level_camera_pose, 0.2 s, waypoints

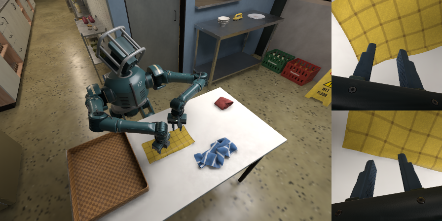R -56 813 468, -6 100 8, 55 -4 83, 35. L 42 810 607, 2 100 -3, -99 2 11, 34. Base. Camera 1700, -3 72 69, 100 4 0
R486703367494600508555496583035 L511703402502600497401502511034 B500500500

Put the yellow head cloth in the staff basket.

R490704369496600506568499573035 L505703403504600492400504496034
